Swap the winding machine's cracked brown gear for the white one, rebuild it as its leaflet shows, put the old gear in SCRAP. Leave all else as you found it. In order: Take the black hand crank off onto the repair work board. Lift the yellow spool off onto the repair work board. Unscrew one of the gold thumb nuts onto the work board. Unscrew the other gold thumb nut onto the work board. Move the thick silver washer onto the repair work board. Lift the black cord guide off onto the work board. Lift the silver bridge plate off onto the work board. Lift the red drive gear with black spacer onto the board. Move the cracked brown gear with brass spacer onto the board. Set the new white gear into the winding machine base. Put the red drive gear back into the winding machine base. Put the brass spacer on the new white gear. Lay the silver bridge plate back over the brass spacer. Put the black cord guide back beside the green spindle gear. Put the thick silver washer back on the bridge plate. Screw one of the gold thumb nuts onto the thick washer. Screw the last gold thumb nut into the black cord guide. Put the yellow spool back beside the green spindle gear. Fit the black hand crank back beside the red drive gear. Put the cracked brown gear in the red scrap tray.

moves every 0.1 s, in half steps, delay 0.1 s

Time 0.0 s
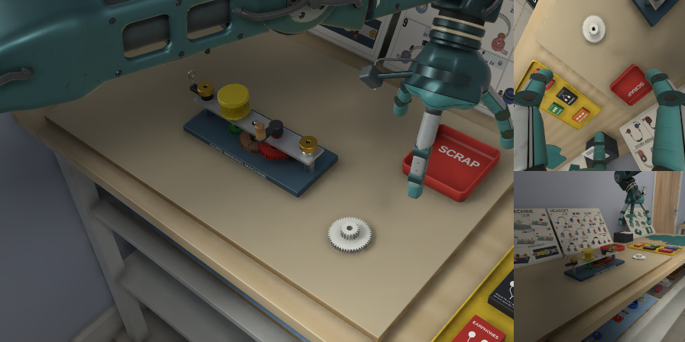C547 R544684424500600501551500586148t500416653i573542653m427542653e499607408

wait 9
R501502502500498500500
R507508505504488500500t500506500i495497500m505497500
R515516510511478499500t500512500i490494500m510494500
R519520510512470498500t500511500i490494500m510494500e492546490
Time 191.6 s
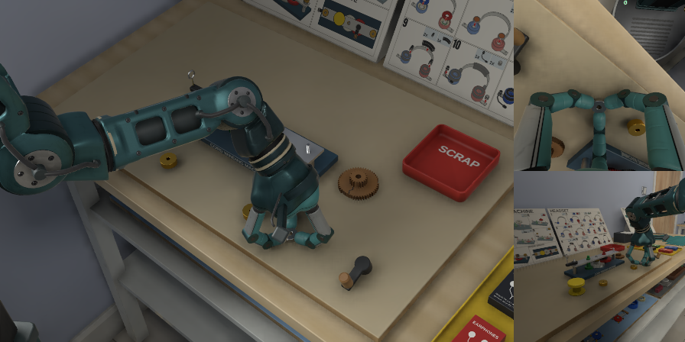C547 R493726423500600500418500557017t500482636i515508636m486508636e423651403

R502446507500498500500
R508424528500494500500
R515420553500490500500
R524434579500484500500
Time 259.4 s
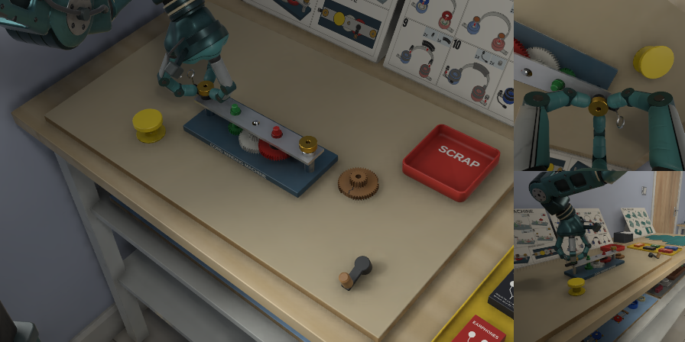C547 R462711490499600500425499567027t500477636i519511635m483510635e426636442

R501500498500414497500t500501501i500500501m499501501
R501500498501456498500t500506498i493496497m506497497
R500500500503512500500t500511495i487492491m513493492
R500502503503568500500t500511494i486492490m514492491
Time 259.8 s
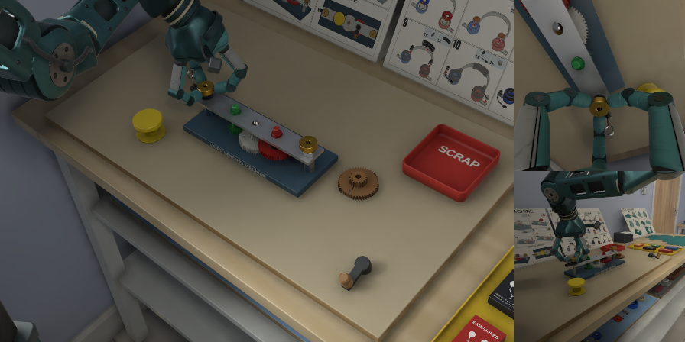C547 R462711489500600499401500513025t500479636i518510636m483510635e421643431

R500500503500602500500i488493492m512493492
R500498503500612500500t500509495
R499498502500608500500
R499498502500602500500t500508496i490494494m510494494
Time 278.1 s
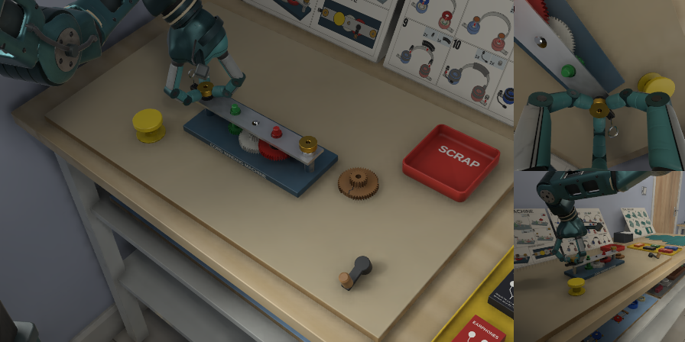C547 R462712489500600500411500545021t500481635i517510635m484509634e423640437

R500498503500604500500i491495494
R500500500499594502500t500506496i493496495m506497496
R498498499499566502500t500503498i497498498m503498498
Rt500499500i499500500m499500500
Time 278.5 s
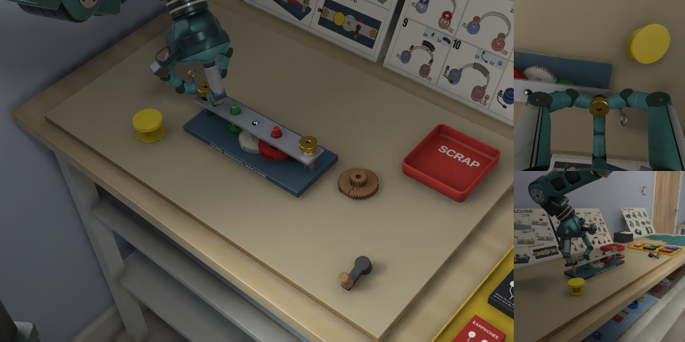C547 R462712490500600501464500593021t500480635i517510634m485508634e432626451

R496498502500482500500i499500500
R496498502500440500500t500498500i501500500m499501500
R497500500500416500500m499501500
R498500499498400499500
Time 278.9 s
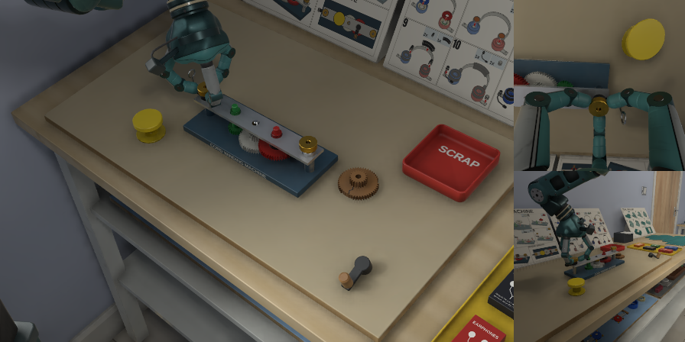C547 R462711490500600501458500591025t500478636i518510635m484510635e430628449

R498500499498390499500
R500500497498388499500
R501500498500402500500t500501501i498499502m500500502
R501500498500444500500t500505499i496498499m503498499
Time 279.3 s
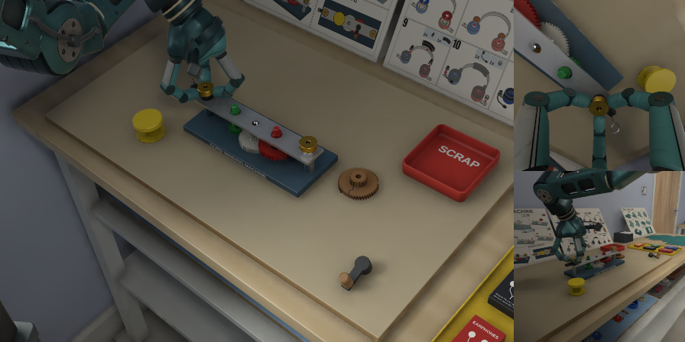C547 R462711490500600500407500537026t500477636i519511635m483510635e423640436

R500500500501492498500t500510495i490494493m510494493
R500502500501544498500t500513492i484491488m516491488
R500502500500578500500t500510493i487492490m513492490
R500500500500592500500t500507496i490494494m510494494
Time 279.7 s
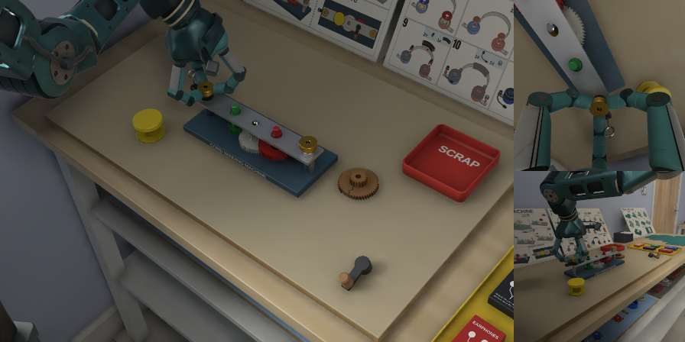C547 R462712490500600500403500526021t500481635i517510634m485509634e422642433

R498498499500584500500t500504498i493496496m506497497
R498498499500550500500t500501500i497498499m501499500
R497500500499510502500t500499500i499499499m499501500
R497500500500466500500t500499499i500500499m499501499
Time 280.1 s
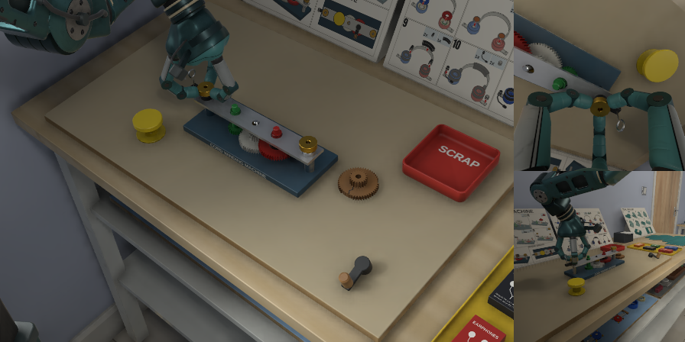C547 R462711489500600500430500571022t500480635i518510635m485509635e426635443

R499500502500446500500t500500501i501501501m498501502
R499500502500462500500t500504499i496498499m503498500
Rt500509496i491495495m510494495
Rt500511494i486492491m514492491
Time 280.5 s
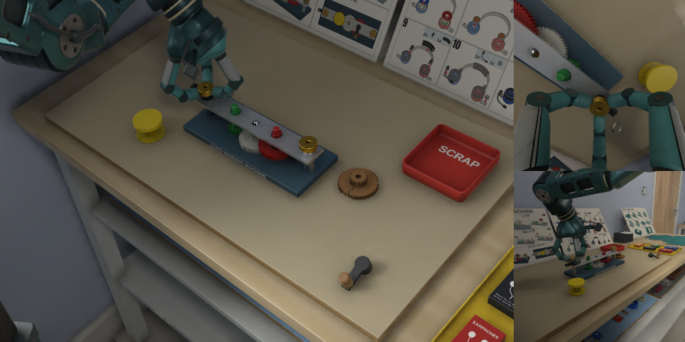C547 R462711490500600500414500551024t500479636i518511636m483510636e424639439

Rt500507496i491495495m508495495
Rt500505497i493496496m506497496
Rt500504498i495497498m504498498
R498500499t500503499i497498499m502499499
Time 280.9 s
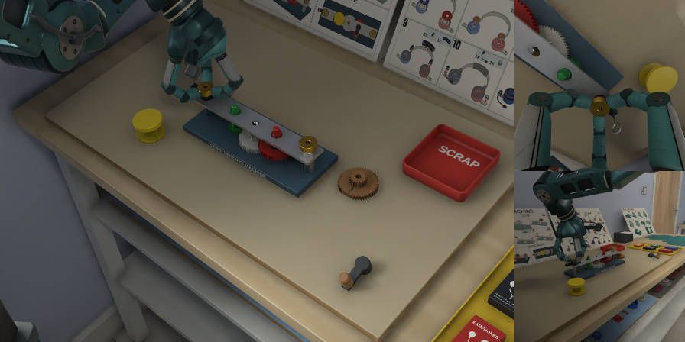C547 R462711490500600500414500551021t500481636i517510635m485509635e424639438

hold
Rt500502499i498499499m502499499
R498500499500510500500t500501499i499499499m501499499
R500500500500540500500
R500502500500560500500t500502499
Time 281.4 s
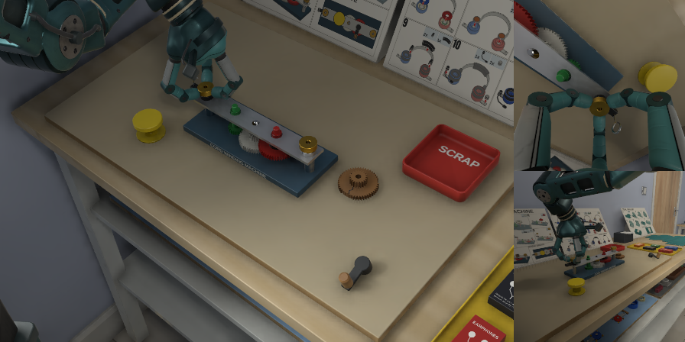C547 R462711490500600501417500555023t500480636i518510636m484509636e424639439

R498500499498542499500t500504498i496498498m503498498
Rt500505497i494496496m505497497
R499500502t500506497m506497497
Rt500505497
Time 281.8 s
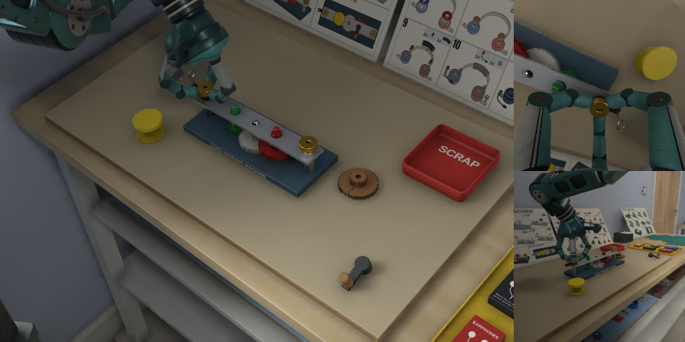C547 R462712489501600500433501574023t500480636i517510635m484509635e426634444

Ri495497497
hold
Ri495497498
R499498502500502500500
Rm505497498
Rt500504498i496497498m504498498
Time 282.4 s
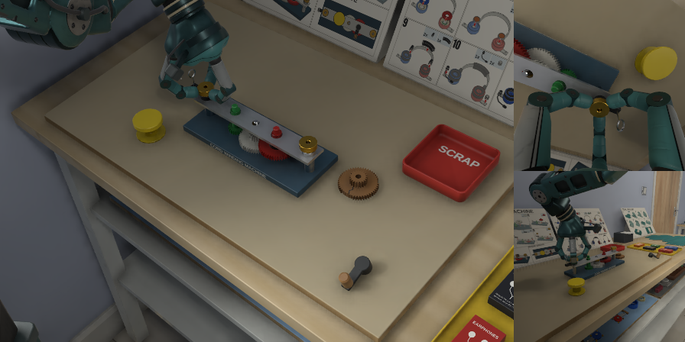C547 R462711489501600500433500574022t500480636i517510636m484509636e427634444

Rt500503498i497498498m503498498
Rt500501500i499500500m501500500
Rt500499500i501500500m499500500
Rt500499500i501501500m499501500
Rt500498499i502501499m498501499
Rt500498499i502501499m498501499
Rt500496499i503502500m497502500
hold
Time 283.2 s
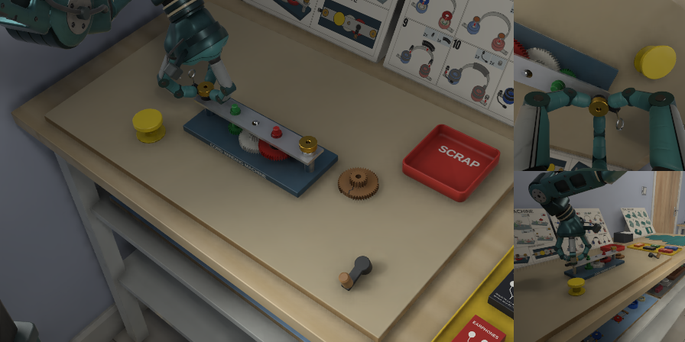C547 R462711490501600500433500574029t500477636i520512635m481511635e427634444

Rt500498500m497502500
Rm498501501
R500496500t500500501
R500482500i500500501
R500464500500498500500
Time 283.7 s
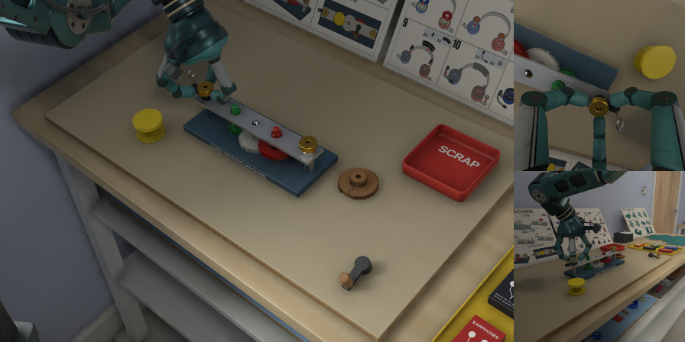C547 R462711490501600500433500574035t500474636i522513636m478513636e427634444

R496448499500492500500
R485442495500484500500t500497500i503502500m496502500
R467444493499476502500t500492503i508505504m492505504
R445458487499472502500t500489507i511506508m489506508
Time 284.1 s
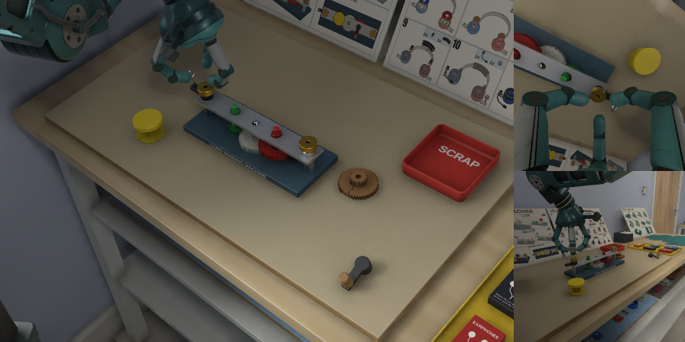C547 R461701489501600500429500571036t500473637i523513637m477513637e424637440

R425488483500472500500
R413520481500474500500
R418548482500474500500
R434562485499474502500
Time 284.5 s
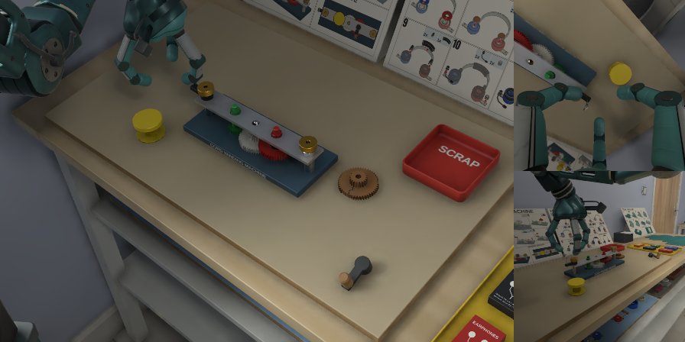C547 R447698486501600500417500555059t500463644i533519644m467519644e416644432

R457570489499476502500
R477564496500482500500
R491548498500488500500t500499501
R496530499502492501500
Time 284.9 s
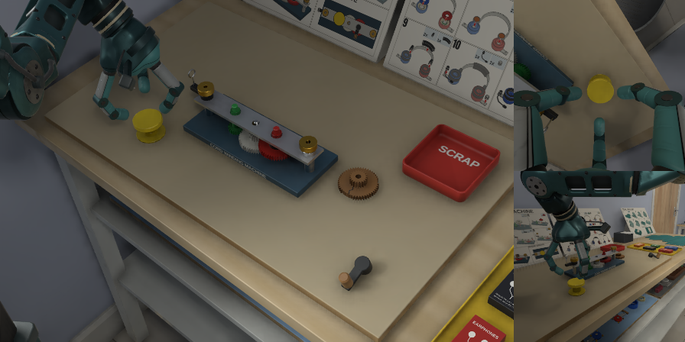C547 R437711484501600500409501541060t500463644i533519645m467519644e411647426

hold
R500504500
hold
hold
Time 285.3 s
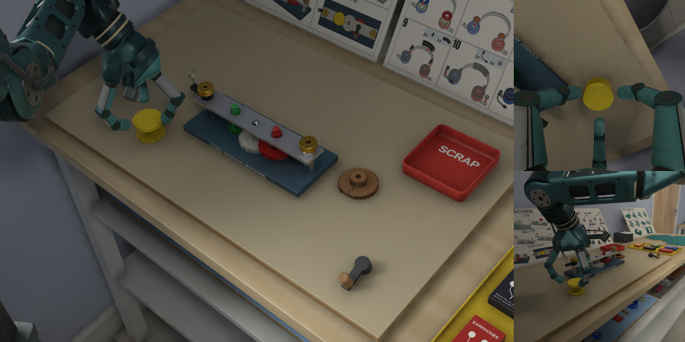C547 R436715484500600500407500537060t500462645i533519645m467519644e411647426

hold
hold
R503512497
R504524495
R503534497
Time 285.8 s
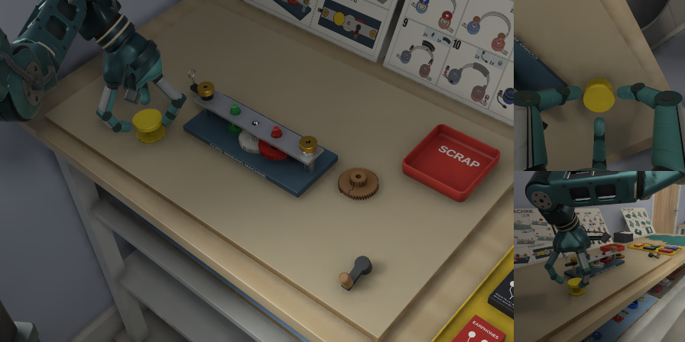C547 R436717484500600500407500538060t500462645i533519645m467519644e411647426

R502536501
R500530500
R500520500
hold
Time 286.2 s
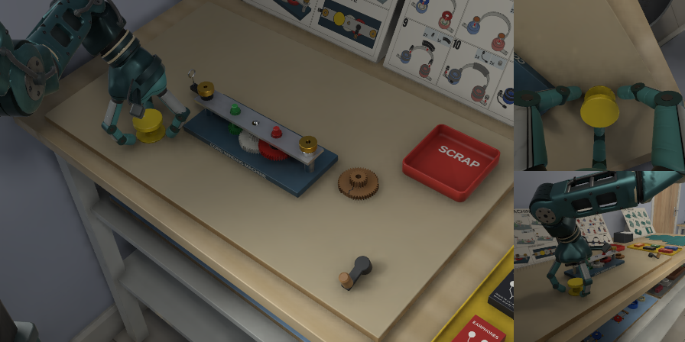C547 R437724483500600500407500538060t500462645i533519645m467519644e411646427

R500504500
hold
Rt500502498i497499496m503499496
Rt500508492i493496492m507496492
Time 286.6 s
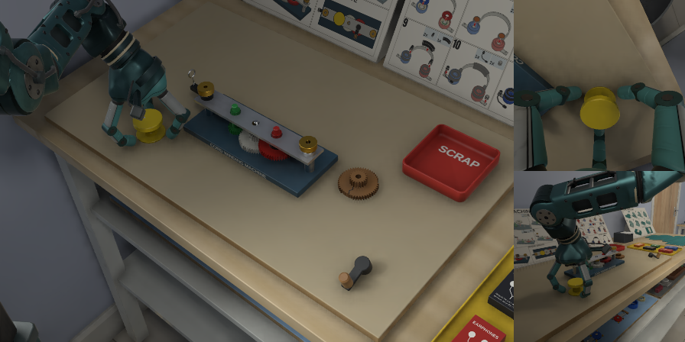C547 R437724483500600500407500538060t500462644i533519644m467519644e411646428

Rt500512493i490494493m510494493
Rt500509495i490494496m510494496
Ri492495499m508495499
Rt500502499i490494499m510494499
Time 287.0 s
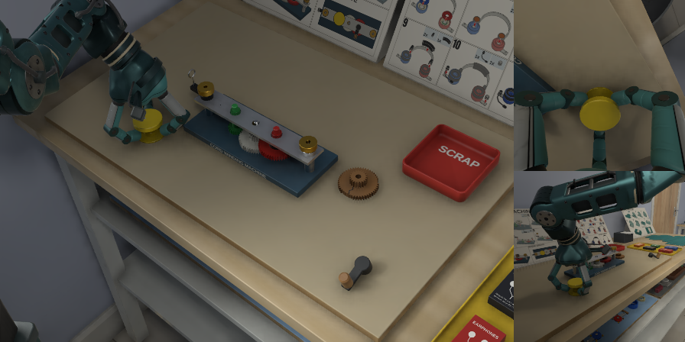C547 R437724483500600500407500538035t500473637i522513637m478513637e411646428

Rt500502500i491495500m509495500
Rt500503500i496497500m505497500
Rt500506500i501500500m499500500
Rt500510500
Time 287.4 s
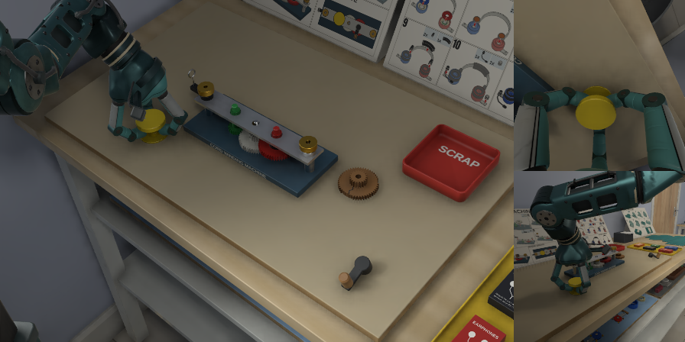C547 R437724483500600500407500538022t500476637i515508637m486508637e411646428

Rt500505497i491495494m509495494
Rt500507494i482490487m518490487
Rt500511490i477487481m523487481
Ri478488482
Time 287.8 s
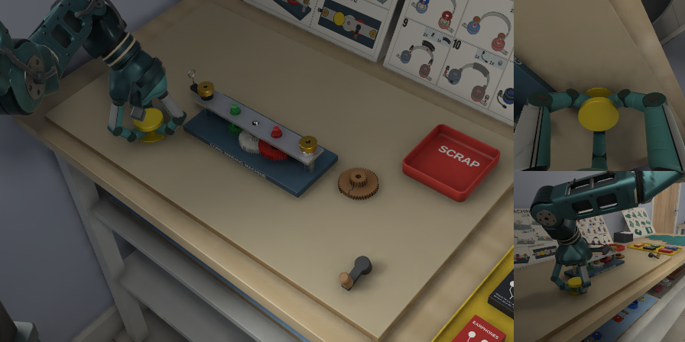C547 R437724483500600500407500538019t500481635i515508636m486508636e411646428

Rt500510493i478488482m522488482
Ri478488482m522488482
Ri478488482m522488482
R500496500i477489482m523489482
R502474501i477489482m523489482
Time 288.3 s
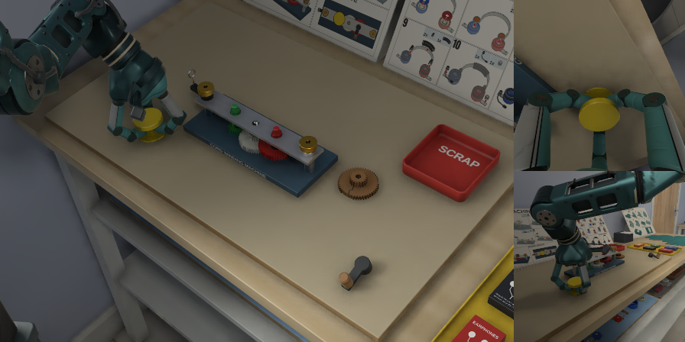C547 R437724483500600500407500538018t500481634i515508636m486508636e411646428

R507450498t500510494i477489481m523489481
R527426497i477489481m523489481
R549416492i477489481m523489481
R574424490i477489481m523489481
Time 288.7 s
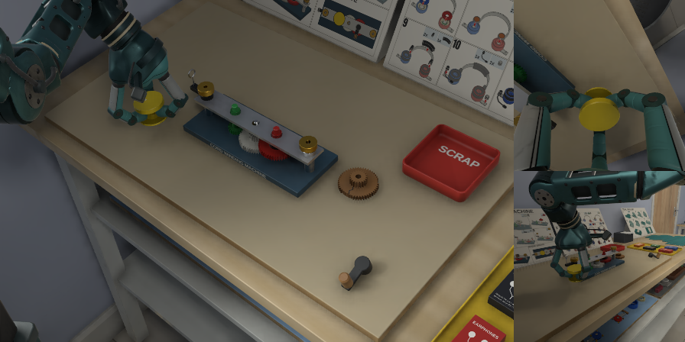C547 R440712483500600501407500537018t500481634i515508636m486508636e412647425

R593442487i477490481m523490481
R604460486i477490481m523490481
R607474486i476490481m524490481
R595498487i476490481m524490481
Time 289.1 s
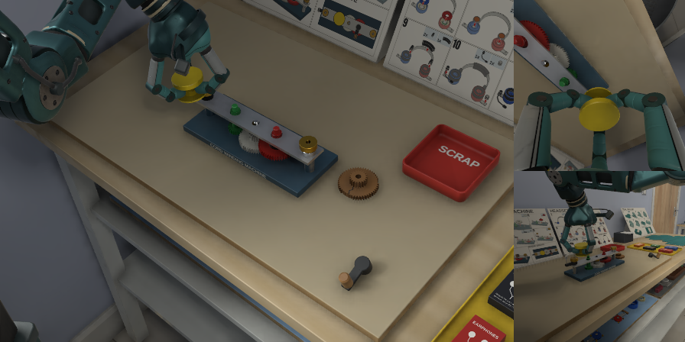C547 R460701480500600501407499537018t500481634i515508636m486508636e418646425

R577520490t500509494i476490480m524490480
R546530495i476490480m524490480
R520530499i476490480m524490480
R503518500i476490480m524490480
